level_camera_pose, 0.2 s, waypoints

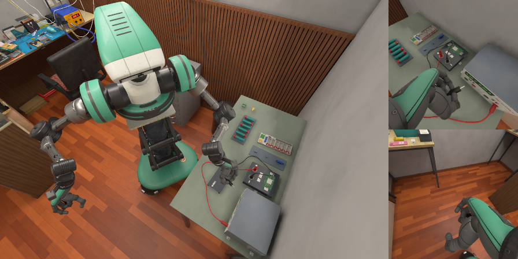R -511 811 152, 35 87 -34, -92 26 -30, 37, tips 15 11 114, 15 83 114, 6 44 74, -10 40 66, -22 39 59. L 141 814 262, -5 82 -58, -79 -39 -48, 2, tips 19 -34 106, 18 -57 108, 6 -45 63, -10 -44 56, -22 -41 51. Base. Camera 945, -1 83 56, 100 2 0
R372703288535587466408526470037t500500500i500500500m500500500r500500500l500500500 L535703316495582442421461452002t500500500i500500500m500500500r500500500l500500500 B500500500

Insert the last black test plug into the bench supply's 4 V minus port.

Rr500499500l500500499 L532706310496580440432454443000t501495498i501505497m500501501l501500501
